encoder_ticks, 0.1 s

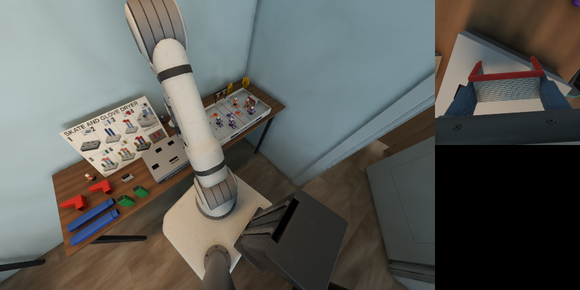R joints 21 31 129 -1 20 49, 434 -149 901, -1 -1 -100, -93 -35 1, 67. Torso joints 567. Base. Head -49 58. Camera -31 97 1584, 35 -40 -85, -76 -65 0
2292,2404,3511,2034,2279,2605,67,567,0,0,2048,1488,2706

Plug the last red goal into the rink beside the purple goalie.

2387,2423,3467,2023,2308,2674,58,567,0,0,2048,1488,2706
